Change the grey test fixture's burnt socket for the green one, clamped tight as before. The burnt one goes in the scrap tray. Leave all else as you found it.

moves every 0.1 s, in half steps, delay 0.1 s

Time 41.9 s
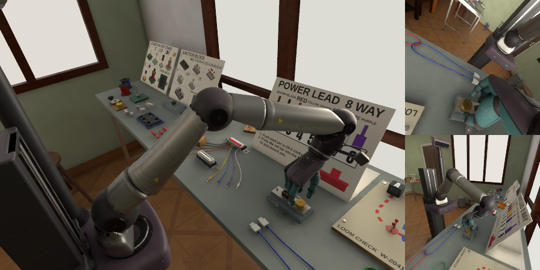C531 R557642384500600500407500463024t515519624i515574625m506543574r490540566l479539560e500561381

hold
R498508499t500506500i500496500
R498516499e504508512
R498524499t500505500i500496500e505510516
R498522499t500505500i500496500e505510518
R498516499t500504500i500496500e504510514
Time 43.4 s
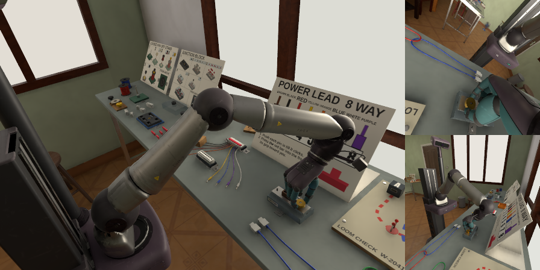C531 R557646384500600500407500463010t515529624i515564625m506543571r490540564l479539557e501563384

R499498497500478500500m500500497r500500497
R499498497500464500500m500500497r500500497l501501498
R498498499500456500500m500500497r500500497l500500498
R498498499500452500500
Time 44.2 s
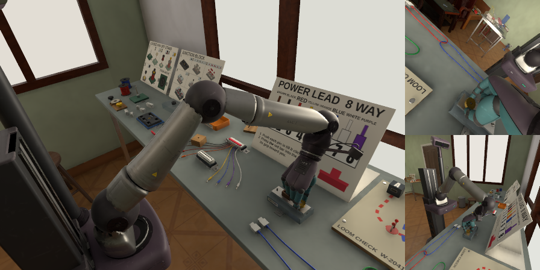C531 R557646384500600500429500429010t515528624i515564625m506544564r490541558l479540552e497559387

R498498499500432500500
R498498499500420500500
R499498497500398500500t500514497r500501499l500501499e446446491
R499498497500376500500
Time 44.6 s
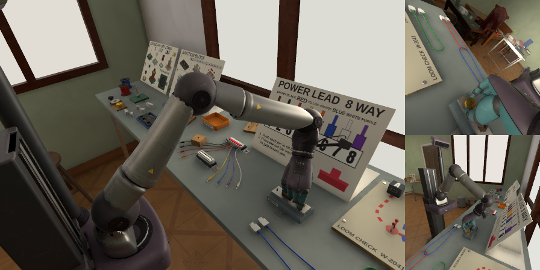C531 R557646384500600500462500408011t515528624i515564625m506545563r490542557l478541551e491554388

R498498499498360499500
R498498499499354497500
R498498499499350497500e422434443
R498498499500350500500
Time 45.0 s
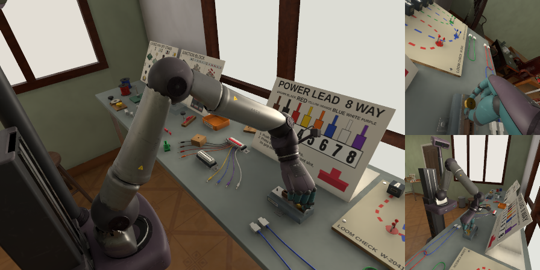C531 R557646384500600500535500406011t515528625i515564625m506545563r490542556l478542551e480543384

R496498499500350500500e440454419
R496498499500354500500
R496500499501372498500
R496500499501392498500
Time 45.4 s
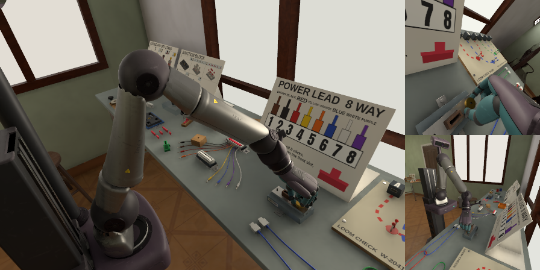C531 R557646384499600500593501462011t515528625i515564625m506545563r490542556l478542551e470535373

R497500497503410499500
R497500497503418499500
R499500496503422499500e521524359
R499500496503424499500
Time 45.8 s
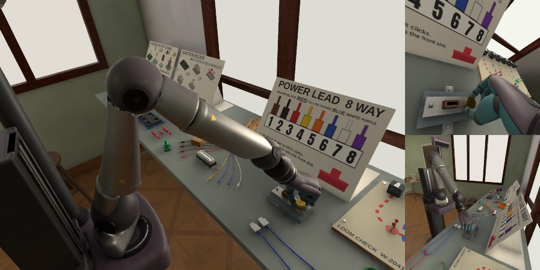C531 R557646384499600499599501514010t515530625i515566625m506545563r490542556l478542551e469534358

R499500496503424499500e526558336
R499500497504418501500
R501500498504402501500
R501496498504386501500
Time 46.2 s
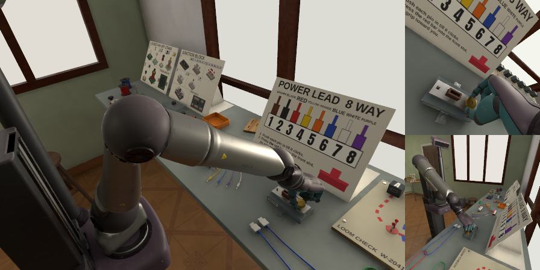C531 R557646384499600498584502555010t515530625i515565625m506545563r490542556l478542551e473541334

R501494496506370500500
R502494494506360500500
R501496496506354502500
R497498497503352503500
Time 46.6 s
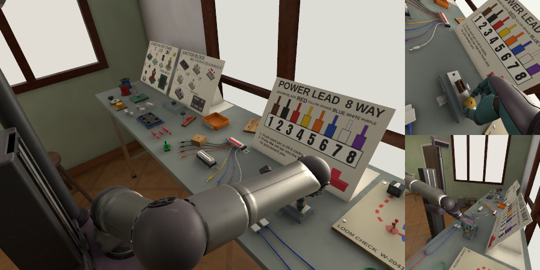C531 R557646384501600498528502596011t516529625i515565625m506545563r490542556l478542551e483569307

R497498497503350503500
R497498497503350503500
R499498497501348504500e599560610
R498498499501348504500
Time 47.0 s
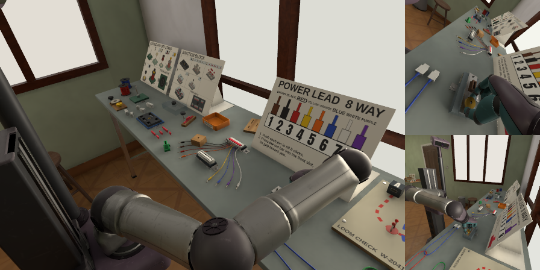C531 R557646384502600500448501585010t516530625i515565625m506545563r490542556l478542551e499587312

R498500499499350504500e569498636
R496498499499358504500t498512496i502487496r500501500e546460635
R496496499497396503500
hold
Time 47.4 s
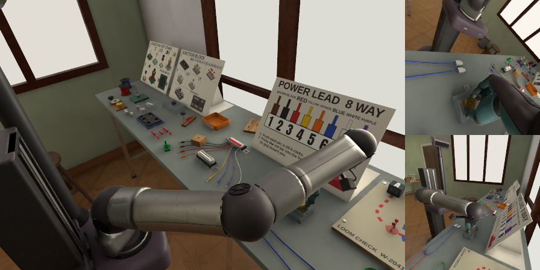C531 R557646384501600501402501521010t515529625i515565625m506545563r490543556l478542551e511589331

R499496497
hold
hold
hold
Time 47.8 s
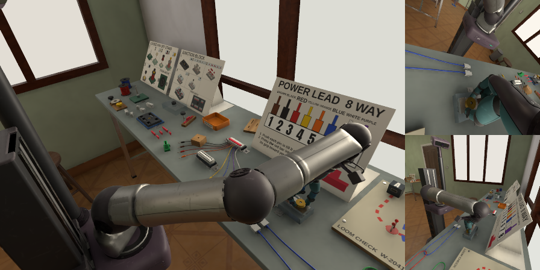C531 R557646384500600500400500505011t514529624i515565625m506545563r490543556l478542551e512586338

R498496499t501510498i502490498
R498492499500506500500t500503499i500497499
R498490499500546500500t500499500i500501500
R498488499500590500500t500497500i500503500
R498486499501626498500t500496500i500503500
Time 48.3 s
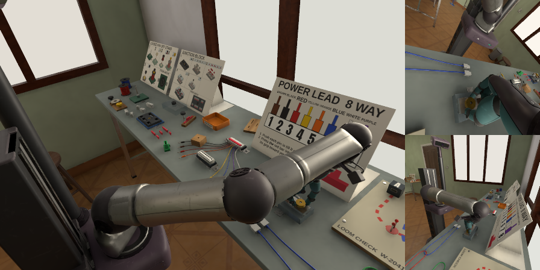C531 R557645384500600500401500510012t514528624i515566625m506545563r490543556l478542551e512586337

R496486499502642501500t500497500
R496488499502650501500
R497492501502652501500t501499500m500499505r500498503l500498504
R497496501502654501500m500498507r500499503l500499503
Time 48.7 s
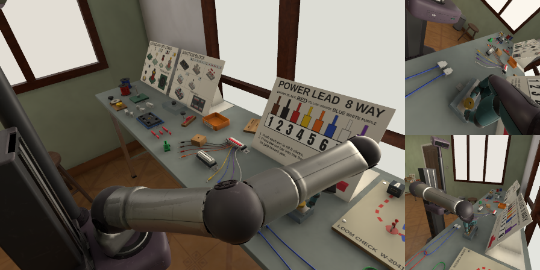C531 R557644384501600499432501573017t513525624i515569625m506545563r490543556l478542551e503579323

R497498501503654499500m500499508r500498506l501498506
R496498499503654499500m500500505r500500504l501500503
R496498499503652497500t501500500m500501504r500500504l500500503
R496500499503652499500m500500502r500500502l500500502
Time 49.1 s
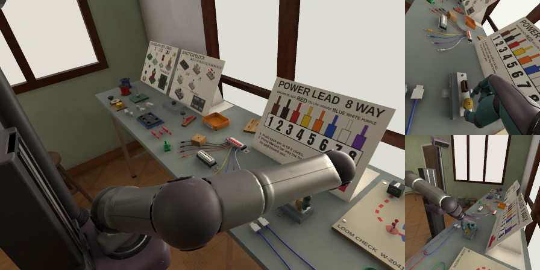C531 R557643384499600498509502600017t514524624i515570625m506543571r490541562l479540556e486564315

R496502499503648499500m500501502r500500502
R497498497501626496500
R497494495502600494500r500499501l500500501e447414655
R499492496500580494500r500499501e459440638
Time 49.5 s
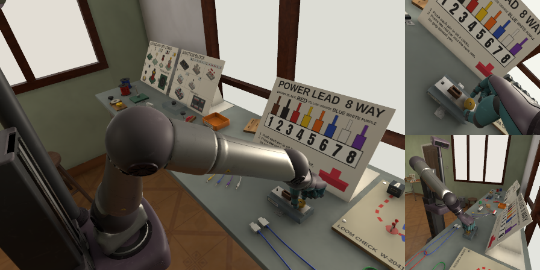C531 R557644384498600499582502557018t515524624i515570625m507544574r490541565l478540558e471539339

R499492496499570496500r500499501e468458630
R498494499499566497500l501499501e470470629
R500494500501564498500
R498494499501564498500
